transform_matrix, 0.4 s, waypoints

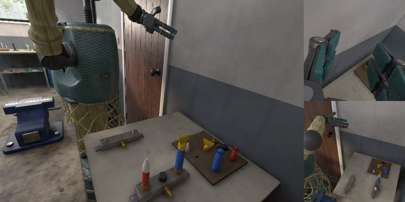R 485 235 447, 86 34 -39, 40 -91 9, 52. Base. Camera 1009 -400 434, -64 64 -41, 69 72 5
matrix: 0.321 0.405 0.856 0.485 0.238 -0.910 0.341 0.235 0.917 0.095 -0.388 0.447; gripper: 0.052
base: 0.000 0.000 0.000

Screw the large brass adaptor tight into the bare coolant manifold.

matrix: 0.316 0.600 0.735 0.584 0.658 -0.697 0.286 0.201 0.684 0.393 -0.615 0.383
